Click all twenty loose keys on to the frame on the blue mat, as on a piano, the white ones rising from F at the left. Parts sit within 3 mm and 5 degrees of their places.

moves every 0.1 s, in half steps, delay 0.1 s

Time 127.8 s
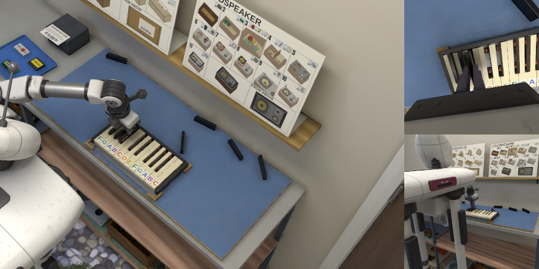C553 R463853514513598515576500435009e366807508

R505510502
R503506501499500498500
R502504499
R502504499
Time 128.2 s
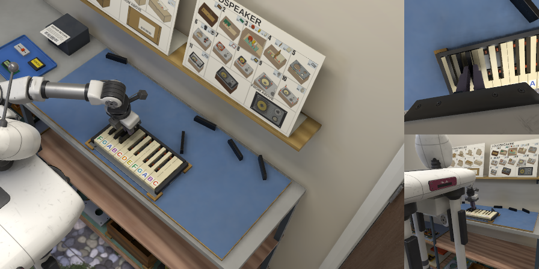C553 R464854514515598514576498435009e366809508

R500508500
R498514501
R498522501
R501526502
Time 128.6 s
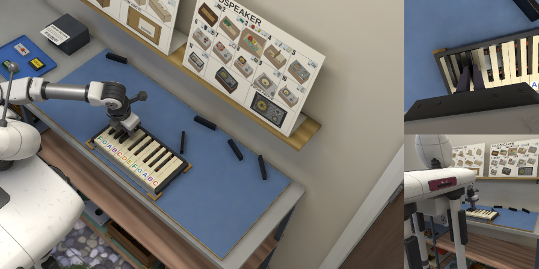C553 R464856514515598514576497435009e366809509

R501520502
hold
hold
R500508500500500500510
R500502500500500500505
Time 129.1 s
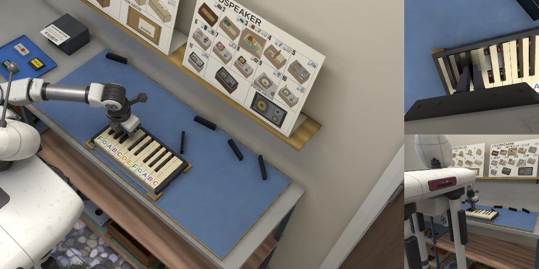C553 R464858514515598514576497435009e365810509

R500500500
hold
hold
hold
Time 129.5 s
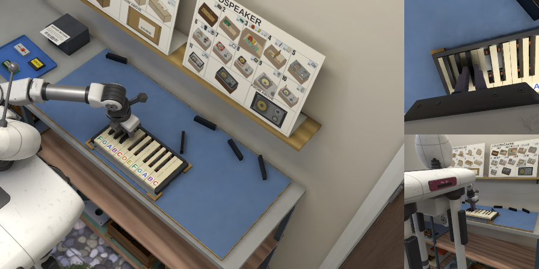C553 R464858514515598514576497435014e365810509

hold
R500488500
R499476503
R498476513501506502500
R493486531504512503510
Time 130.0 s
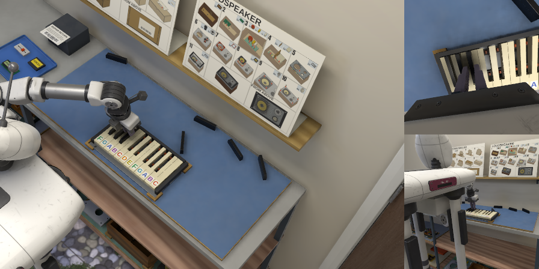C553 R464855515515598514575497434014e365809508

R488494560508522507500
R483496588510532511500
R478498609513542511500
R473500618514546510500
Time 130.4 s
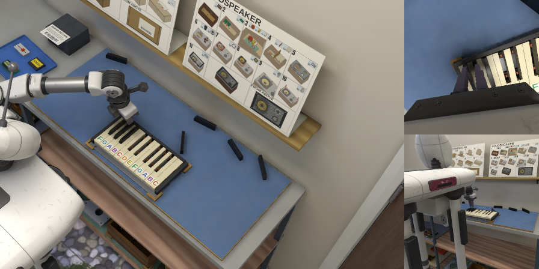C553 R461854528513598516563505422023e365811509

R473502622518548509500
R474504624520548508500
R474504624520546508500
R473504625522546507500
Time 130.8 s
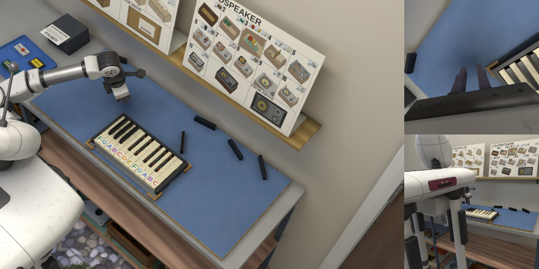C553 R456854552514596523533517407024e365816510

R474504624522548504500
R474506624522548502500
R475504626521548501500
R474504624521546498500
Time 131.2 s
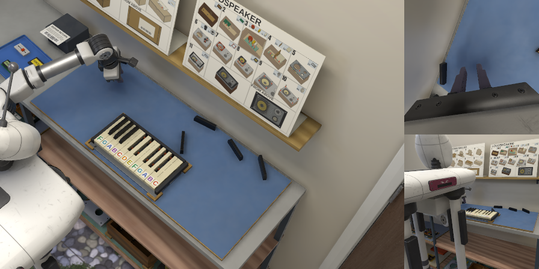C553 R451855577520593530502531405024e365821512

R476504618521544498500
R478504609521542496500
R484502585516532496500
R489502557510522497500
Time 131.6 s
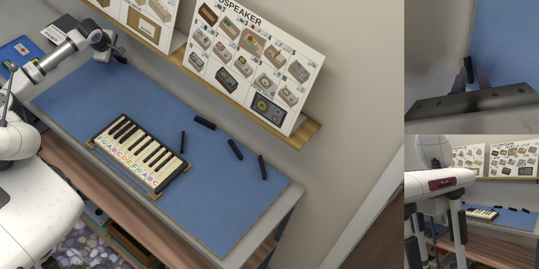C553 R447856600532588534475543413024e369827515

R497498529
R499498512504504498500
hold
R499500498
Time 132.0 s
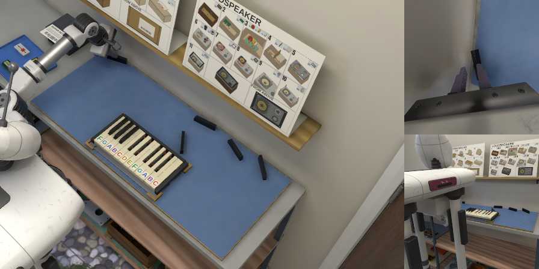C553 R446856605535587535469546417024e372829517

hold
hold
R500506500498498501500
R500512500495498503500
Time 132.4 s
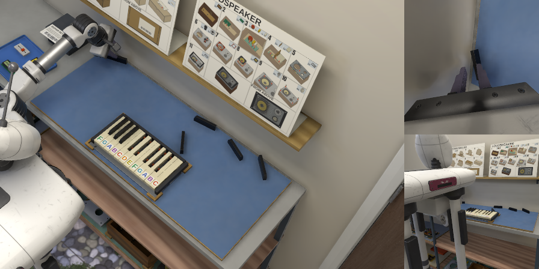C553 R446856605536587535470546417024e371829516

R502520499493500504500
R502526499490500503500
R502524499
R500518500496498502476
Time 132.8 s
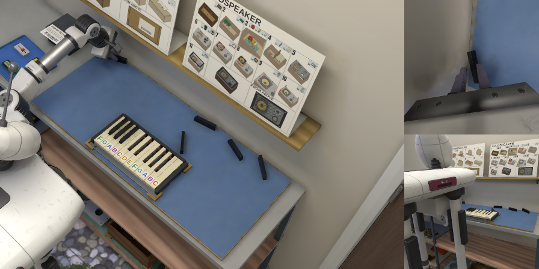C553 R446861605533589530469541414024e373830517

R500508500498500501500
hold
hold
hold
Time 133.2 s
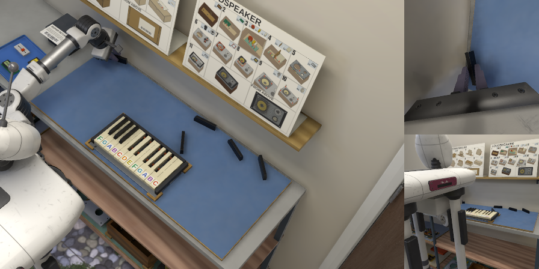C553 R446862605533590530469540414013e374831518

hold
R500500500
R502492495502498499500
R504484487502494499500
R511474460500486500500
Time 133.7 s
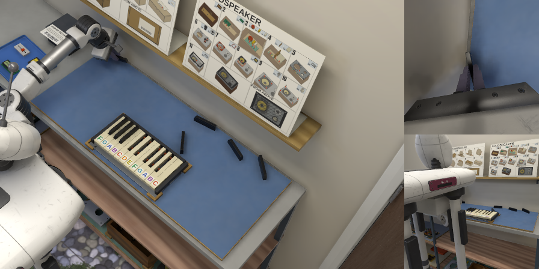C553 R446862604533589530469540414009e373830517

R518470434496476500500e477482487
R524474404489468501500
R530478385484462499500
R533482377482458500500
